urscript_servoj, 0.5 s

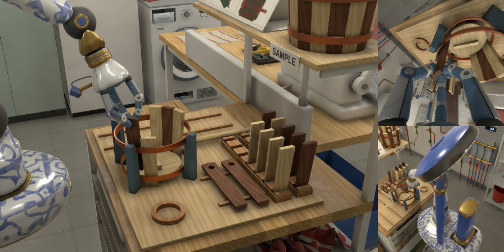R joints 43 -19 41 137 -6 37 -37, 391 -42 1094, 33 -28 -90, 75 66 7, 6, tips 0 -18 147, 7 4 145, -6 5 145. Torso joints 573. Base. Camera 171 -1031 1565, 31 84 -44, 93 -36 -2
servoj([0.7445, -0.3237, 0.7196, 2.3905, -0.1111, 0.6446, -0.6451])
rq_move(244)
set_thumb([0.000, -0.018, 0.147])
set_index([0.007, 0.004, 0.145])
set_middle([-0.006, 0.005, 0.145])
set_torso([0.573])
set_base([0.000, 0.000, 0.0000])

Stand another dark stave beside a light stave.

servoj([0.8570, -0.2283, 0.8954, 2.4257, -0.2738, 0.5691, -0.4546])
rq_move(255)
set_thumb([-0.001, 0.003, 0.135])
set_index([0.004, -0.009, 0.140])
set_middle([0.000, -0.011, 0.137])
set_base([0.000, 0.000, 0.0002])
